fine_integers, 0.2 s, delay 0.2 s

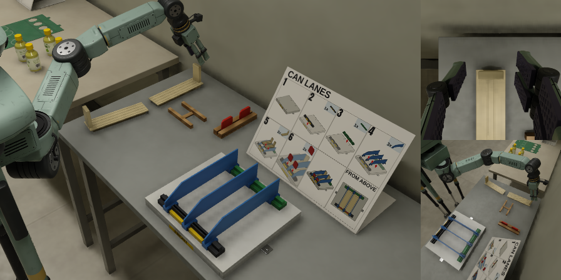R 939 180 128, 44 0 -90, -1 -100 0, 58. Base. Camera -15 -959 966, 51 57 -64, 75 -66 1
93897,18008,12807,30572,-74,7125,5800,0,0,0

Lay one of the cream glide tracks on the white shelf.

93901,17886,8554,30552,-68,7124,5800,0,-3,-1
